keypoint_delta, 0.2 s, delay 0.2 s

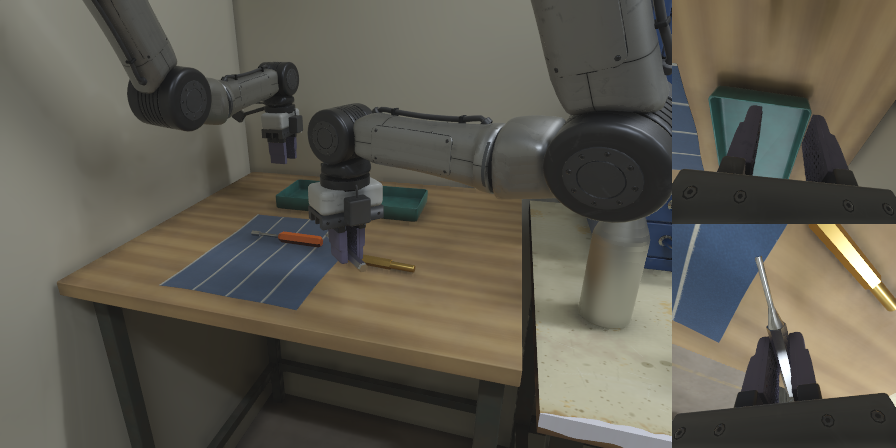R 6 304 631, 0 100 0, 91 0 41, 14. L -131 274 1085, 0 100 0, 36 0 93, 40. Base. Camera 372, -1 38 92, 100 3 0

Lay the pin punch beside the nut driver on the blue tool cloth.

R442493575517501499482501501 L500500500 B500500500
